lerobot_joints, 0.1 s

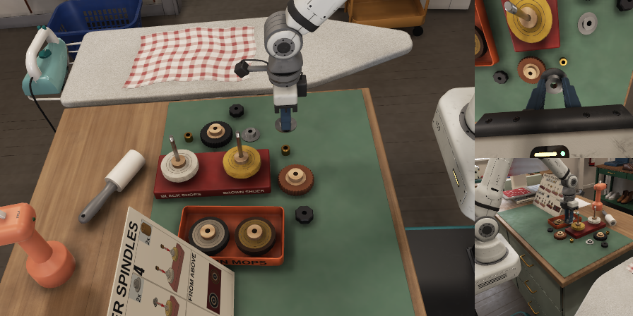R joints 0 23 114 0 44 0, 533 1 159, 0 0 -100, 1 -100 0, 27. Torso joints 600. Base. Camera 542 739 903, 10 -64 -76, -99 -3 -10
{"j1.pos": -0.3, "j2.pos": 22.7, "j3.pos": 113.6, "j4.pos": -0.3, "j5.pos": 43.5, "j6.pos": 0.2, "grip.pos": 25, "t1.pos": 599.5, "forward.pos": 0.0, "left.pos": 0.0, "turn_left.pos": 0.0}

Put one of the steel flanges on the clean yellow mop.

{"j1.pos": -2.0, "j2.pos": 24.6, "j3.pos": 103.7, "j4.pos": -0.2, "j5.pos": 51.5, "j6.pos": 1.8, "grip.pos": 0, "t1.pos": 599.5, "forward.pos": -0.1, "left.pos": 0.0, "turn_left.pos": 0.0}
